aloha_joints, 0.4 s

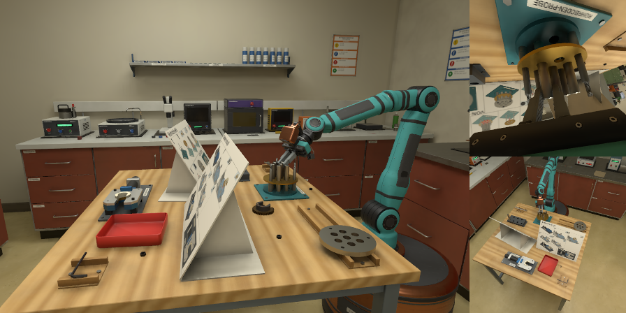R joints -21 -18 126 46 27 -57, 560 268 965, 58 57 -58, -70 71 0, 18. Base. Camera 587 1414 1262, 15 -96 -23, -99 -15 0
[-0.362, -0.316, 2.198, 0.804, 0.478, -0.994, 0.16, 0.000, 0.000, 0.000]

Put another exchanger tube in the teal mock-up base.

[-0.363, -0.316, 2.198, 0.802, 0.479, -0.991, 0.30, 0.000, 0.000, 0.000]
